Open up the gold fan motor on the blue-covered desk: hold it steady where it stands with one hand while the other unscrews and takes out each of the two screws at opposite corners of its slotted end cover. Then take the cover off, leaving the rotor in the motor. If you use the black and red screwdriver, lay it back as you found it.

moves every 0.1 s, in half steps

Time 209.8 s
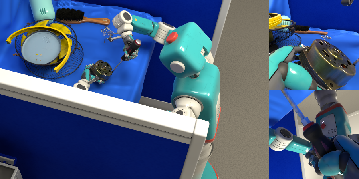C554 R506820524469490405576558469000t509533577i514531580m503525576r492531578l482531571e546834570 L478850528569554549550514414063t511512579i515425579m503425580r491427579l481433569e507840468

R488488510449594497500
R486488513445600497500
R489492516447600497500
R491496518451592496500
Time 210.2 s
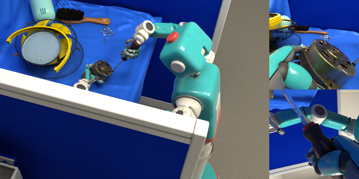C554 R501818529417464458531531410000t509533577i514531580m503525576r492531578l482531571e568841577 L478850528569554549550514414063t511512579i514425579m503425580r491427579l481433569e507840468

R496496511467560497500 Lt498496501i498505502
hold
hold
R502500500
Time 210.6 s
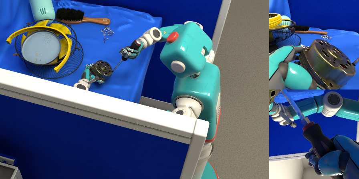C554 R500818530411461477515522404000t509533577i514531580m503525576r492531578l482531571e575841578 L478850528569554549550514414063t510512579i514425579m503425580r491427579l481433569e507840468

hold
hold
R500500498498502500500
R500502498
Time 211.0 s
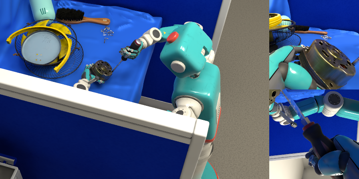C554 R500818530410461478514521403000t509533577i514531580m503525576r492531578l482531571e575841577 L478850528569554549550514414063t510512579i514425579m503425580r491427579l481433569e507840468

R500506498
R500506498502498500500
R501504494510484498500
R503504491518466501500
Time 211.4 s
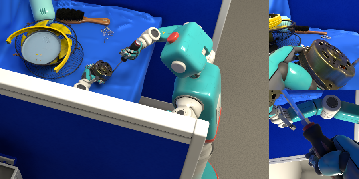C554 R500819530412463470522525406000t509533577i514531580m503525576r492531578l481531571e574842577 L478850528569554549550514414063t509512579i514425579m503425580r491426578l481433569e507840468

R506504487531444503500
R507506483541424503500
R511508482547412504500
R515510483549406504500
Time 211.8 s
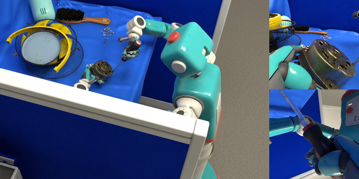C554 R503820526445478420564550442000t509533577i514531580m503525576r492531578l481531571e559840575 L478850528569554549550514414063t509512579i514425579m503425580r491426578l481433569e507840468

R518510487549408504500
R517510491543418505500
R511506494527450504500
R507500495510480500500
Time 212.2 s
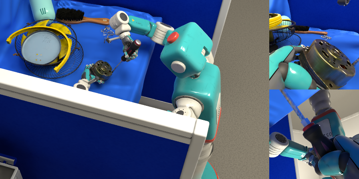C554 R507822524487500401579560490000t509533577i514531580m503525576r492531578l481531571e543833568 L478850528569554549550514414063t509512579i514425579m503425580r491427579l481433569e507840468

R506494497 Lt501497501i498504501
R506490499496504501500
R498488500478540500500
R490488504459578497500
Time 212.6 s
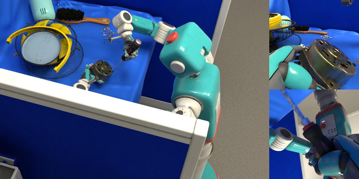C554 R506820524469490406576557469000t509533577i514531580m503525576r492531578l482531571e545834570 L478850528569554549550514414063t511512579i514425579m503425580r491427579l481433569e507840468

R488488510449596497500 Lt498496501i499504502
R486490515445600497500
R489492516447598497500
R491496516451592496500
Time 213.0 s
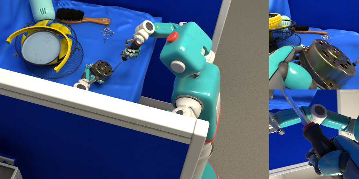C554 R501818529416464458532531410000t509533577i514531580m503525576r492531578l482531571e568841577 L478850528569554549550514414063t510512579i514425579m503425580r491427579l481433569e507840468

R496496511467560497500
R501498506486524500500
hold
hold
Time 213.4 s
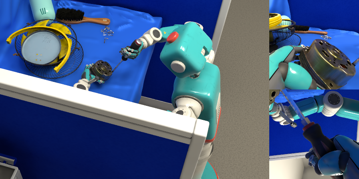C554 R500818531410461478514521403000t509533577i514531580m503525576r492531578l482531571e575841578 L478850528569554549550514414063t510512579i514425579m503425580r491427579l481433569e507840468

R500500498
R497502496502500498500
R499504496
R500504498502496500500
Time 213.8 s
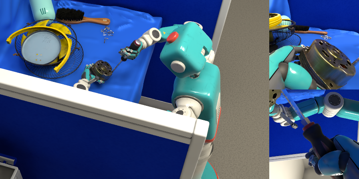C554 R500819530410462478515522403000t509533577i514531580m503525576r492531578l482531571e575841578 L478850528569554549550514414063t510512579i514425579m503425580r491427579l481433569e507840468

R501504496508484501500
R503504491518468501500
R506504485531444503500
R509506482541424503500
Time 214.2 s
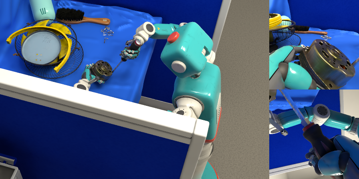C554 R501819528422467446542537417000t509533577i514531580m503525576r492531578l481531571e569842577 L478850528569554549550514414063t509512579i514425579m503425580r491426578l481433569e507840468

R513508482547412504500
R515508483550406506500
R516510487549408504500
R517508491543418503500
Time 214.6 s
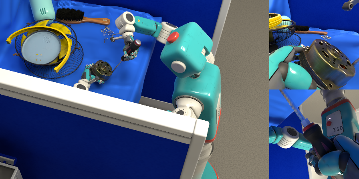C554 R506822524473493404577558475000t509533577i514531580m503525576r492531578l481531571e548836571 L478850528569554549550514414063t509512579i514425579m503425580r491427578l481433569e507840468

R513504494527448504500
R507500495511480502500
R508496497
R506490499496506501500
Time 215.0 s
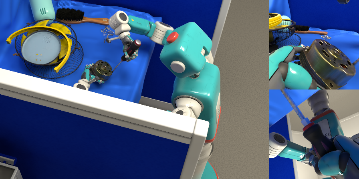C554 R507822524488501401579560491000t509533577i514531580m503525576r492531578l482531571e542832568 L478850528569554549550514414063t510512579i515425579m503425580r491427579l481433569e507840468

R498488500477540498500
R488488502459576497500
R486488511449596497500
R486488515447600497500
